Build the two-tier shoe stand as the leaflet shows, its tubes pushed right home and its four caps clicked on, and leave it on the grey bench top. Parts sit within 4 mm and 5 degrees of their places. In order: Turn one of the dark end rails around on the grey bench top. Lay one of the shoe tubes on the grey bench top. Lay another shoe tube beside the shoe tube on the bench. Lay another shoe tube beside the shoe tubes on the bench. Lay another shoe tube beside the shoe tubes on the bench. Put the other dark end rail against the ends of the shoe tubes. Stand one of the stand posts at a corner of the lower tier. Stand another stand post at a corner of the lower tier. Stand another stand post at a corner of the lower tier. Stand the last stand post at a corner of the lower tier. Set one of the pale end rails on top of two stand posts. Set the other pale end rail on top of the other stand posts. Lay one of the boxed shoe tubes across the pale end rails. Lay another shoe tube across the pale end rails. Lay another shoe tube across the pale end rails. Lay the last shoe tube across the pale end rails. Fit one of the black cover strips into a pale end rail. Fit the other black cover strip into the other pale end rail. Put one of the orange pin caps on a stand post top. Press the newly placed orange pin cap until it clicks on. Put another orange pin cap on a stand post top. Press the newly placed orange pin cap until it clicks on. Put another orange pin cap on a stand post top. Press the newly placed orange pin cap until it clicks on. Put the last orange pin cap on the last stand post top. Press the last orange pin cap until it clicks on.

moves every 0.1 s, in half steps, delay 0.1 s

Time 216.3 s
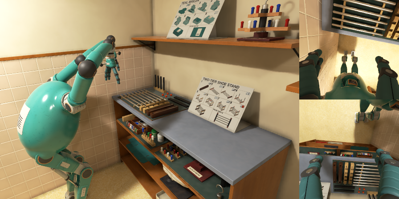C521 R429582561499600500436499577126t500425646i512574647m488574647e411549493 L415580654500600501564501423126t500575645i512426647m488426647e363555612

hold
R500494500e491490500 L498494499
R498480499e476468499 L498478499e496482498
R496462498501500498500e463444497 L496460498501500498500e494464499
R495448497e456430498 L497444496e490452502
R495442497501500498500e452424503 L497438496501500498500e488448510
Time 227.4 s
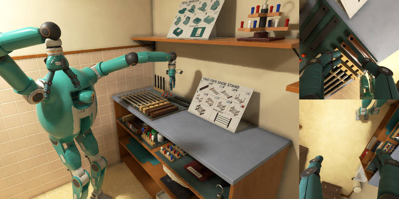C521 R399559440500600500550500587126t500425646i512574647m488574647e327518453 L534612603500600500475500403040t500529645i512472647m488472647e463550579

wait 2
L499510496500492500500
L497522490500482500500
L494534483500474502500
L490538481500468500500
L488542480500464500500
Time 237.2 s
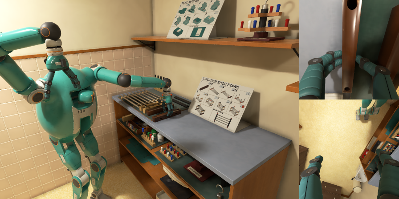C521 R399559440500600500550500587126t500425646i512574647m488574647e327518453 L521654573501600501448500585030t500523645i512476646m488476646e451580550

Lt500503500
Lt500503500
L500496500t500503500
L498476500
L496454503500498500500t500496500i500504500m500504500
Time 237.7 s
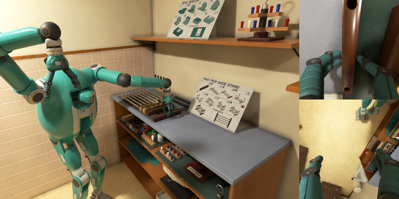C521 R399559440500600500550500587126t500425646i512574647m488574647e327518453 L521653573501600501448500585038t500528645i512473646m488472646e451580550

L480446516500486500500t500496500m500505500
L464450532500474502500i500504500e482460482
L452454540500466502500t500501500i500500501m500500501
L448458544500464502500t500493498i500505499m500505499
L446462545500462500500t500498500i500503500m500502500
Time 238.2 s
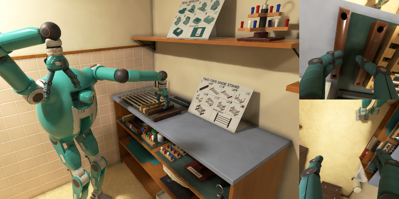C521 R399559440500600500550500587126t500425646i512574647m488574647e327518453 L513640580500600501432500573032t500525645i512476647m488476647e447572546

L446470545500462500500t500493498i500506498m500507498
L448480546500462500500t500501501i500501500m500500501
L450486544500464502500t500495499i500504499m500505499
L448494544500464502500t500503502i500499501m500498501
L448498544502462502500
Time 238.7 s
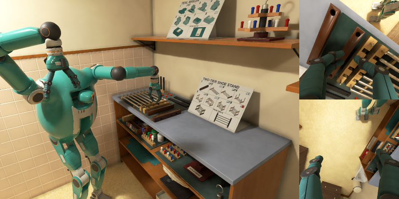C521 R399559440500600500550500587126t500425646i512574647m488574647e327518453 L499634592501600500411500545020t500519644i512481646m488481646e443567543

L448500544502462500500i500498501e496492499
L448500544500464500500
L448500546500464500500
L448502546500462502500
L450502546500462502500
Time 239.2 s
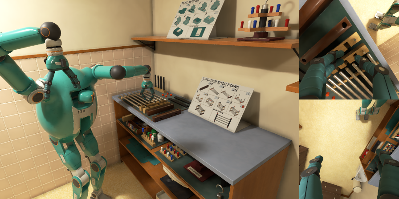C521 R398559440500600500550500587126t500425646i512574647m488574647e327518453 L484634604501600501401501512025t500522646i512480647m488479647e442565542

L450504544500462500500
L448510544500464500500
L448514544500464500500
L448520546500462502500e523506521
L448526546500462502500e527508526
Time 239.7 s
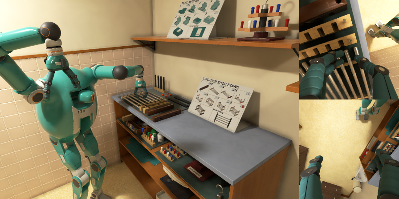C521 R398559440500600500550500587126t500425646i512574647m488574647e327518453 L470636616501600500403501477026t500522646i512480647m488479647e446566545

L448530544500464500500
L452530542500466500500
L461524533500474500500
L473518523500482500500
L487510510500490500500
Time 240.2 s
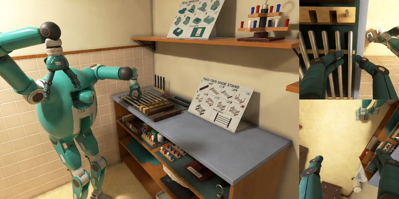C521 R399559440500600500550500587126t500425646i512574647m488574647e327518453 L458643627501600500413500450026t500522646i512480647m488479647e453570553

L496502503
hold
L500500500
L500502502
L490504517
L477506535
